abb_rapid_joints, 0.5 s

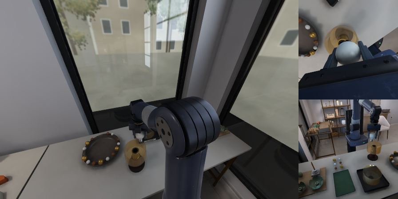R joints -6 18 92 -1 70 -149, 447 38 266, 0 -2 -100, -42 -91 1, 54. Torso joints 524. Base. Camera 26 124 775, 82 -28 -50, -33 -95 0
MoveAbsJ [-6.0,18.1,92.3,-0.9,69.7,-148.7], vmax, fine, tool0;
g_MoveTo 54.1;
Set_torso [523.7];
Set_base [0.0,0.0,0.0];

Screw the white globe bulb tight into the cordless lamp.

MoveAbsJ [-12.5,20.6,97.5,-1.2,61.8,-165.9], vmax, fine, tool0;
g_MoveTo 48.2;
Set_base [0.1,-0.1,0.0];
